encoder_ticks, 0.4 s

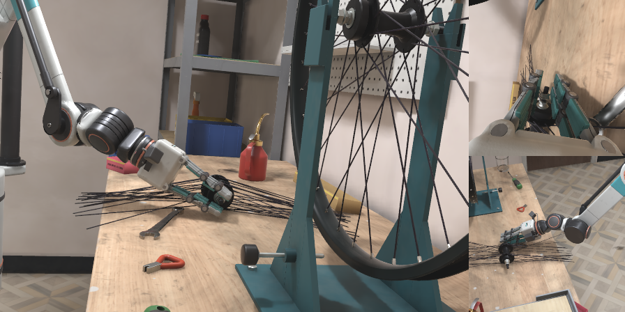R joints -2 36 149 39 35 -141, 778 123 38, 80 40 -44, -35 -29 -89, 23. Torso joints 18. Camera 1302 -673 275, -52 84 -15, 84 54 10
2021,2459,3744,2497,2445,440,23,18

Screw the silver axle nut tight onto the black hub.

2025,2469,3761,2532,2434,413,0,18
